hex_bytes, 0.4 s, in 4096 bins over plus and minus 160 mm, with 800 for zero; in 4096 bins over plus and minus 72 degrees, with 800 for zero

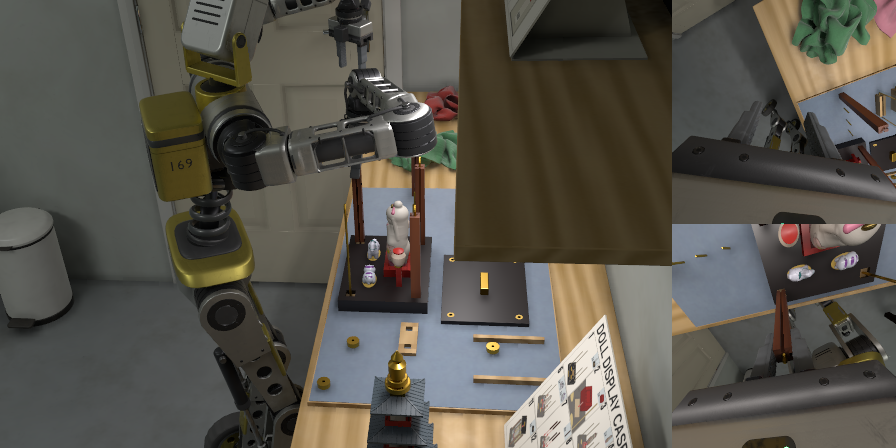R -15 954 1711, -14 99 2, -13 0 -99, 19. L -12 882 2135, 0 100 0, 73 0 -69, 57. Base. Camera 1186, -3 54 84, 100 6 0

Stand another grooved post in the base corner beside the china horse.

8198008A7800800800FFF8008008008008008007AB800800800
